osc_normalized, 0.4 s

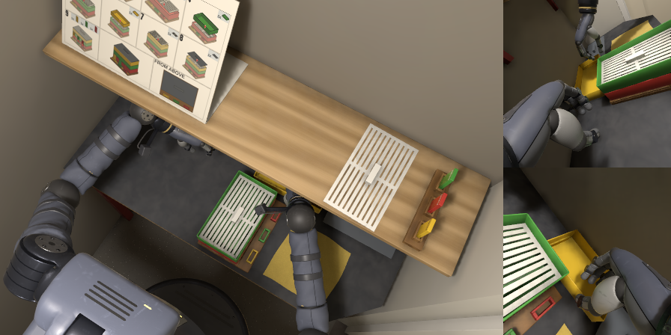R 565 -97 832, 5 3 -100, 91 42 5, 26, tips 15 26 125, 22 67 125, 4 67 126, -13 68 121, -27 69 110. L 535 194 883, 6 -16 -98, -34 92 -17, 34, tips 15 -22 125, 21 -71 125, 4 -71 125, -12 -72 121, -27 -73 110. Base. Camera 160 -166 2115, 31 16 -94, 51 -86 3

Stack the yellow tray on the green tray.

[0.131, 0.039, -0.136, -0.032, 0.063, -0.229, 0.46, 0.000, 0.000, 0.000, 0.000, 0.000, 0.000, 0.000, 0.000, 0.000, 0.000, 0.000, 0.000, 0.000, 0.000, 0.000, 0.000, 0.000, 0.000, 0.000, 0.000, 0.000, 0.29, 0.000, 0.000, 0.000, 0.000, 0.000, 0.000, 0.000, 0.000, 0.000, 0.000, 0.000, 0.000, 0.000, 0.000, 0.000, 0.000, 0.000, 0.000]
